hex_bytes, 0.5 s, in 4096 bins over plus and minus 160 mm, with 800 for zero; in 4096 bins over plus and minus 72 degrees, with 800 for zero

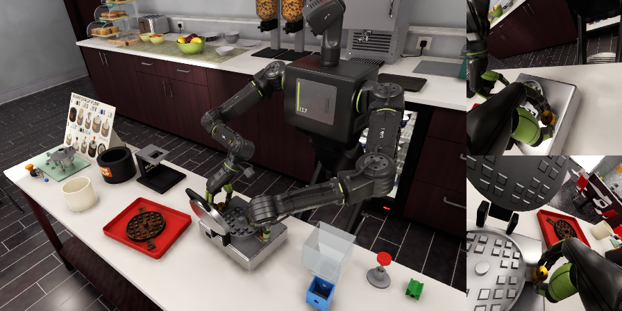R -104 740 825, 1 100 0, -94 1 -34, 25, tips 14 26 124, 23 67 125, 6 66 125, -10 42 56, -22 42 51. L 38 737 676, 2 100 -1, 12 -1 -99, 25, tips 14 -26 124, 23 -67 125, 6 -66 126, -10 -41 57, -22 -41 52. Base. Camera 1626, -4 54 84, 100 8 0

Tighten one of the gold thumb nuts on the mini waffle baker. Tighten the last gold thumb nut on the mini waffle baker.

7F97FE7D07F5800281AD98008008007FF80D80080081280180A7DE8557FF7EF83980F7FF7F18057FF27BA8F8008158018008008008007E87FA80781485480581284C800800800
